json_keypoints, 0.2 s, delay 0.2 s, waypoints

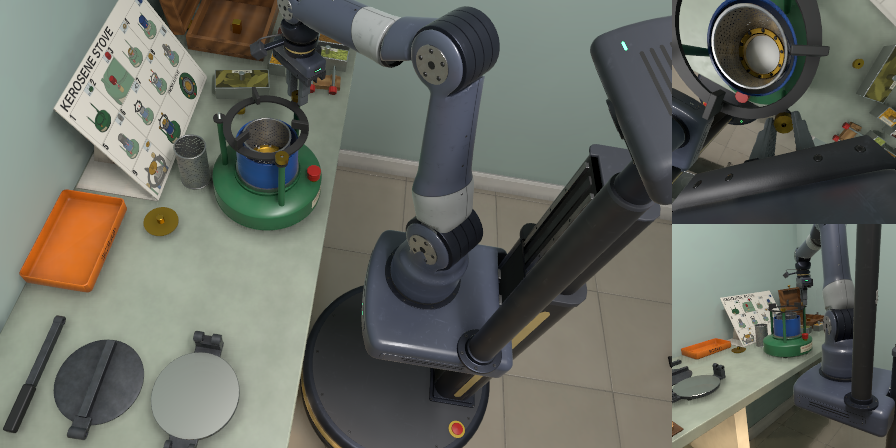R 386 -272 236, 0 0 -100, 75 -66 0, 25. Base. Camera 266 554 1035, 0 -54 -84, -99 -13 9
{"arm": {"points": [386.0, -271.9, 355.8, 369.2, -257.2, 235.8, 402.6, -286.6, 235.7]}, "base": [0.0, 0.0, 0.000]}

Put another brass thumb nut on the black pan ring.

{"arm": {"points": [386.1, -271.9, 356.2, 387.1, -252.3, 236.1, 385.0, -293.1, 236.4]}, "base": [0.1, -0.7, 0.000]}
